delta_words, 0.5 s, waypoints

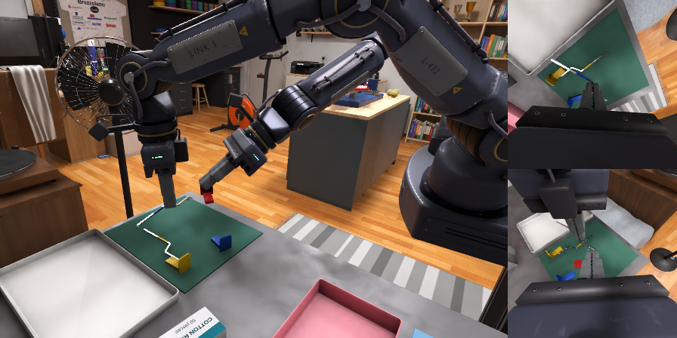R -83 255 529, -74 63 -21, -28 0 96, 1. L -145 273 482, 8 100 2, -22 0 98, 2. Camera 356, 2 39 92, 100 -4 0

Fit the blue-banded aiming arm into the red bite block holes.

R left 7 up 1 away 3 cw 1 close 1 L right 18 up 3 near 20 ccw 21 close 2
